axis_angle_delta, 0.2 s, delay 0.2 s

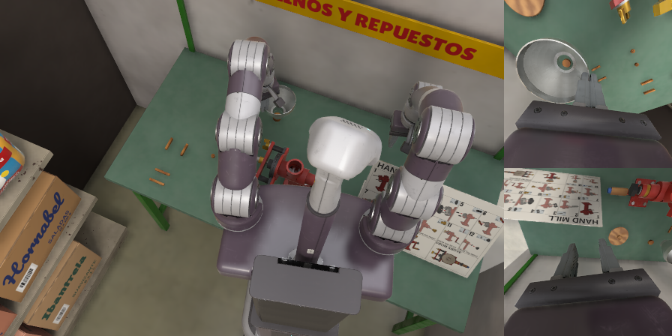R 311 -216 381, 0 0 -100, 0 100 0, 40. L 472 192 213, -1 0 -100, -56 83 0, 3. Base. Camera -315 41 1515, 39 11 -91, 17 -98 -4

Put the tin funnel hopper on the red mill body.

right position: 0.0 0.0 0.0; rotation: -0.63 -0.77 0.02 0.1
left position: -6.7 1.4 9.6; rotation: -0.01 0.01 -1.00 39.9; gripper: 0.0
base: 0.0 0.0 0.0
